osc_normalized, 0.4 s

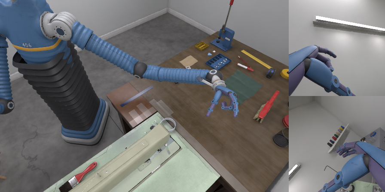R 847 -37 1349, 50 85 17, 86 -50 -1, 116, tips 15 -27 139, 23 111 142, 6 111 142, -11 112 137. L 454 1113 1147, 92 -21 -32, -39 -55 -74, 85, tips 15 27 139, 15 -111 142, 7 -35 81, -9 -31 70. Camera 878 861 1794, -60 -11 -79, -13 99 -4

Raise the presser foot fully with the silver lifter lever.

[0.004, -0.004, 0.002, 0.000, 0.000, 0.000, -1.00, 0.000, 0.000, 0.000, 0.000, 0.000, 0.000, 0.000, 0.000, 0.000, 0.000, 0.000, 0.000, -0.204, -0.151, -0.545, -0.177, 0.381, -0.164, -0.46, 0.000, 0.000, 0.000, 0.000, 0.000, 0.000, 0.000, 0.000, 0.000, 0.000, 0.000, 0.000]
